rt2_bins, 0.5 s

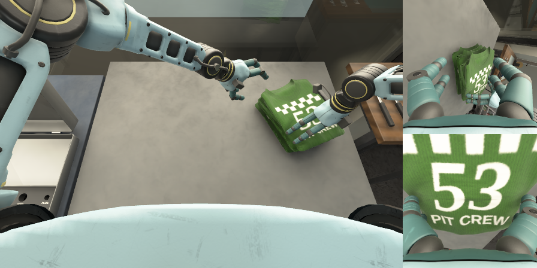R 408 -370 68, 0 0 -100, 41 -91 0, 112, tips 19 -89 117, 19 89 117, -19 89 117, -19 -88 117. L 530 -156 146, 29 -66 -69, 27 -64 72, 81, tips 19 49 131, 19 -48 132, -19 -48 131, -19 48 131. Base. Head 0 64. Camera 116 -2 632, 43 0 -90, 0 -100 0

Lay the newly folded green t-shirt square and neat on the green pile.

0 125 127 128 128 128 128 0 128 133 132 128 120 134 128 120 133 128 136 133 128 128 128 128 128 128 69 128 128 128 128 128 128 128 128 128 128 128 128 128 128 128 128 128
